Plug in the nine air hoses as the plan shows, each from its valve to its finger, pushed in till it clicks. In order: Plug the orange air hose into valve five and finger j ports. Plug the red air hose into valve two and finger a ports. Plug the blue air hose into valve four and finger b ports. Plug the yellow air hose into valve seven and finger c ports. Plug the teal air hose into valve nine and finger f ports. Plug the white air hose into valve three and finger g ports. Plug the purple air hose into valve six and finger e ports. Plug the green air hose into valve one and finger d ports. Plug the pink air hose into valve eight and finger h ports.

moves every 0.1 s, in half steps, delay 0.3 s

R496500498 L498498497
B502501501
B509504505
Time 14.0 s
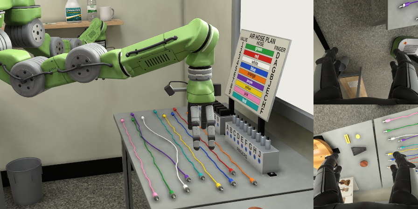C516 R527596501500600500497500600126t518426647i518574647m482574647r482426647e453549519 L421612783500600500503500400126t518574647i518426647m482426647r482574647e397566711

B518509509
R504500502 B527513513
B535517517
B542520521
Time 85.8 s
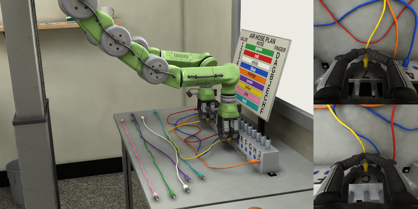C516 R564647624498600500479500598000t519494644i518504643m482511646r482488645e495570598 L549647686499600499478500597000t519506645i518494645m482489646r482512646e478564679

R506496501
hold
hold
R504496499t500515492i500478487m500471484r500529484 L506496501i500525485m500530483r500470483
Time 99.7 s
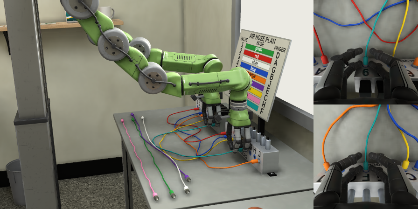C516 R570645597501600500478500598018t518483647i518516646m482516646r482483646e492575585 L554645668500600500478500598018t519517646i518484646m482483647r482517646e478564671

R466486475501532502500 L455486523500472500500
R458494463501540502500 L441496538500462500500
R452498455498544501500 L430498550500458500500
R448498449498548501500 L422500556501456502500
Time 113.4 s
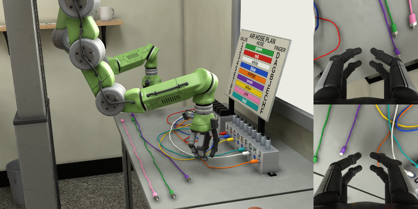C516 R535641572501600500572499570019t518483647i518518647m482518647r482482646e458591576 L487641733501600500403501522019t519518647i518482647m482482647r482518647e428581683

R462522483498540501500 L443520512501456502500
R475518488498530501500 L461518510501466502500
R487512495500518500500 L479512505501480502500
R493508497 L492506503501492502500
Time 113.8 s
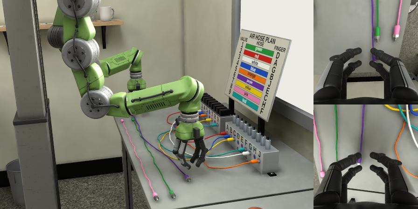C516 R523646567500600500591500541019t518483647i518518647m482518647r482482646e447592576 L469646738501600499402501483019t519518647i518483647m482482647r482518647e420582678

hold
hold
hold
hold
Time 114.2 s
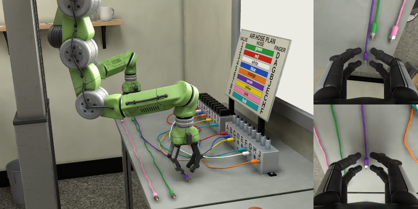C516 R519649565500600500596500526019t518483647i518518647m482518647r482482646e444593577 L463649739500600500406500466019t519518647i518483647m482482647r482518647e419583676

L499500498
hold
L499500498
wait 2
R500504500500502500500 L498504497500502500500
R501512502500504500500 L499512496
R501522502500506500500 L499522496499504498500
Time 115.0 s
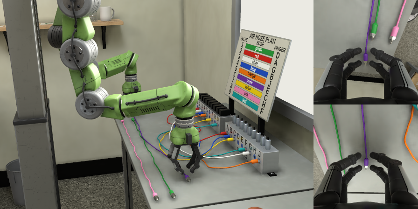C516 R519649565500600500596500527019t518483647i518518647m482518647r482482646e444593577 L464649739500600500406500467019t519518647i518483647m482482647r482518647e419583676

R498528501 L499528498
R497526499 L499526498
R499518498 L500518500
R499510498 L497510499
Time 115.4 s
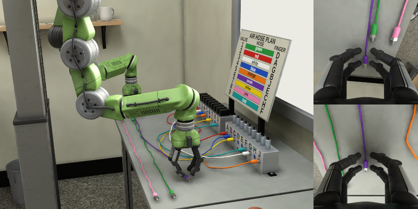C516 R520653565500600500597501524019t518483647i518518647m482518647r482482646e444593577 L464653738500600499405500469019t519518647i518483647m482482647r482518647e419583676

L496510498
Rt500505500i500495500m500495500r500504500 Lt500494500i500505500m500505500r500495500
hold
Rt500505500r500504500 Li500505500
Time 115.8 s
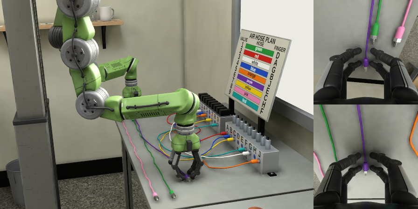C516 R520655565500600500597500524018t518483647i518517646m482517646r482482646e444593577 L464655738501600500405501469019t519517647i518482647m482482647r482517646e419584676

Rt500504500i500496500m500495500r500504500 Lt500498500i500502500r500498500
Rt500504498i500495498m500494498r500505498 Lt500492496i500512495m500512495r500488495
Rt500512494i500483492m500483492r500517492 Lt500484492i500523488m500524488r500477488
Rt500518490i500474485m500473485r500528485 Lt500479489i500529483m500531483r500469483
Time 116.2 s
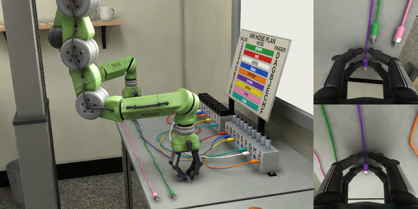C516 R520655565500600500597500524010t518487647i518513646m482514646r482486646e444593577 L464655738501600500405501469009t519513647i518487647m482486647r482513646e419584676

Rt500518490i500474484m500470483r500531483
R496506501t500517491i500476485r500530484 Lm500530484
Rt500516492i500477486
hold
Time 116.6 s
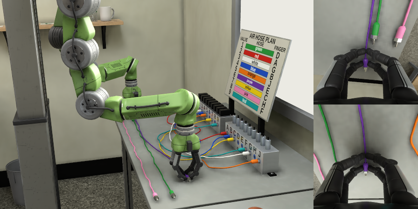C516 R520656565500600499597500523000t518493644i518506644m482511645r482488645e444593577 L464655739501600500405501469000t519507644i518494644m482488645r482511645e419584676

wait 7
R497496502 L498496497
R497484502 L499484496498502501500
R502460503502494499500 L507462495500508500500
R507442507500484500500 L515444490500516500500i500525485r500470483
R516434516500472500500 L531436479500530500500
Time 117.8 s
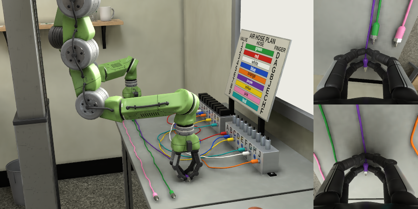C516 R520655565500600499597500523000t518494644i518505643m482511645r482488645e444593577 L464655738501600500405501469000t519507644i518494644m482488645r482511645e419584676

R524434525501462502500 L548440467498542501500
R535438534501456502500 L567450459498548501500
R543442541501454502500m500470484 L578464451497548499500
R545446544500454500500 L583472448499548498500
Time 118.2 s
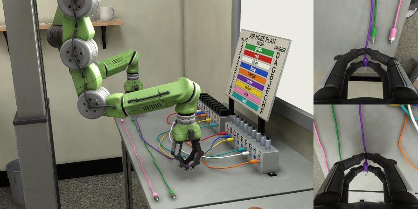C516 R522645567501600500594500534000t519494644i518505643m482511645r482488645e446592577 L467645736500600500402500481000t519507644i518494644m482488645r482511645e419582676

R542452544500454500500 L583478448499548498500
R541464542500454500500 L583486448499548498500
R541478542501454502500 L581492449499550498500
R541490542501454502500 L580496447499550498500
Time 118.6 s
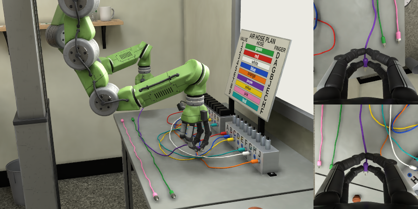C516 R530632575500600500578500563000t519494644i518505643m482511645r482488645e456590577 L483637726500600500401500516000t519507644i518494644m482488645r482511645e423580678

R542498544502454499500i500476486 L582498446499548498500
R542506544502456499500 L583502448499548498500
R542512544502456499500 L585504447499548498500
R541528542502454499500t500516491m500470483r500530483 L583510448499548498500
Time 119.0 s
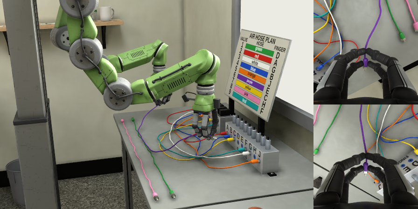C516 R539627585499600499552501585000t519494644i518505643m482511645r482488645e466586579 L501635715500600500414500550000t519507644i518494644m482488645r482511645e432578681

R541544542501454497500 L581516449499548498500
R540552541501456497500 L580522450499548498500
R539550539501456497500 L576526455499548498500
R536544531502458499500 L564528466501544497500
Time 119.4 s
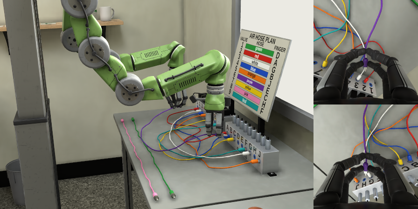C516 R549631594499600500521500598000t519494644i518504644m482511645r482488645e475584583 L519636704499600500436499577000t519507644i518494644m482488645r482511645e446576682

R530538523502464499500 L551530475499538496500
R522530514502478496500 L533528487498524497500
R513524508502490496500 L518522498499512498500
R507514503 L508512502501504497500
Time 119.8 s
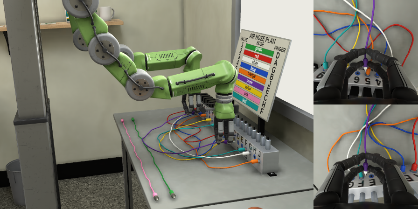C516 R558641602499600499488500599000t519494644i518504644m482511645r482488645e483580586 L535642695498600500466499594000t519507644i518494644m482488645r482511645e460572681

R503504501 L504504502
L501500502
hold
hold
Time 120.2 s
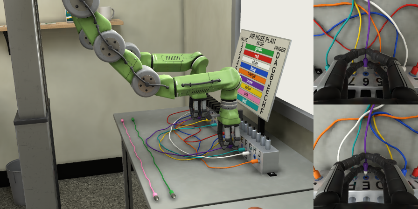C516 R562647605499600500477500597000t519494644i518505644m482511645r482488645e486578588 L541647693499600500478500598000t519507644i518494644m482488645r482511645e466570681

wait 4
L498498501
R501498502 L499498503
R502498503 L502498503
R504498502 L504498502
R504498502 L504498502
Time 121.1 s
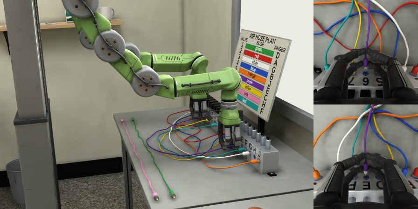C516 R562647605500600500478500597000t519494644i518505644m482511645r482488645e486578588 L542647693500600500478500598000t519507644i518494644m482488645r482511645e466570681

R506498501 L506498501
R504498502 L506498501
R506498501 L506498501
R507498503 L507498503
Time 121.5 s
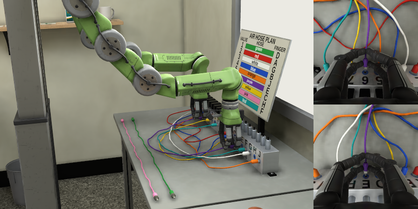C516 R563647605500600500478500597000t519494644i518505644m482511645r482488645e488577588 L543647694500600500478500598000t519507644i518494644m482488645r482511645e468570682

R508498502 L509496503
R510496500 L509496503
R513496501 L512496504
R517496503 L515496504
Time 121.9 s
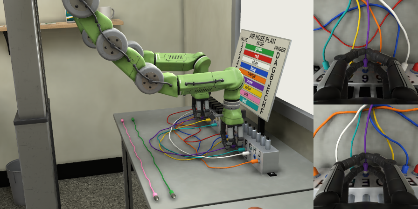C516 R565647606500600500478500598000t519494644i518505644m482511645r482488645e490576588 L544647694500600500478500598000t519507644i518494644m482488645r482511645e470568682

R517496503 L519496506
R518494502499500498500 L518496505
R521494503 L521492505
R525494505 L523494506
